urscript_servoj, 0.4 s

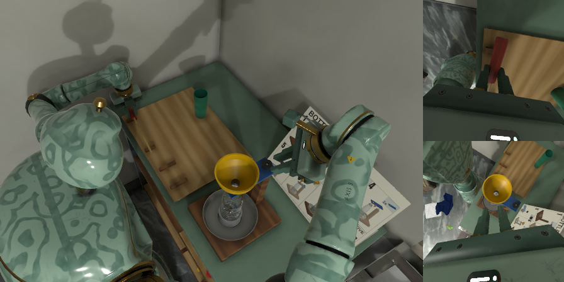R joints 147 35 -113 72 -70 126 -137, 465 -172 1271, -22 45 -87, 73 66 16, 20. L joints -18 64 32 117 116 -124 -39, 334 486 878, 2 -6 -100, 100 -8 2, 19. Torso joints 280. Base. Camera 132 -391 1845, 34 49 -80, 84 -54 2
servoj([2.5685, 0.6077, -1.9760, 1.2555, -1.2257, 2.1982, -2.3894]) # right
rq_move(209) # right
servoj([-0.3203, 1.1206, 0.5641, 2.0436, 2.0318, -2.1618, -0.6767]) # left
rq_move(210) # left
set_torso([0.280])
set_base([0.000, 0.000, 0.0000])

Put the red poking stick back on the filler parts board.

servoj([-0.3112, 1.0783, 0.4876, 2.0292, 1.8913, -2.1151, -0.6515]) # left
rq_move(255) # left
set_base([0.000, 0.000, 0.0001])
